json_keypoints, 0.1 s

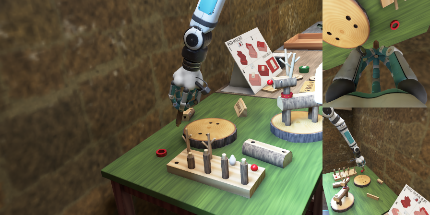R 622 41 155, 35 2 -94, 92 21 34, 7, tips 0 -11 146, 12 -4 145, 7 9 146, -7 9 146, -11 -3 145. Base. Camera 33 832 544, 61 -70 -36, -78 -61 -13
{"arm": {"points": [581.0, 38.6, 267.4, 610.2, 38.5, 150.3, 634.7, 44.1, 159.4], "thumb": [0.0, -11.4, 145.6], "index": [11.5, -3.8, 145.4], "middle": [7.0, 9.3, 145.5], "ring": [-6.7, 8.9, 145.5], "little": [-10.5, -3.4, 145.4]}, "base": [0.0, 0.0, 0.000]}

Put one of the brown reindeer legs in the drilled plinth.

{"arm": {"points": [583.4, 12.0, 269.4, 612.6, 10.1, 152.7, 630.9, 15.2, 158.9], "thumb": [0.0, -2.8, 140.7], "index": [-0.3, 0.1, 138.3], "middle": [-1.2, -2.6, 136.6], "ring": [0.3, -1.1, 138.4], "little": [2.5, 1.4, 137.4]}}
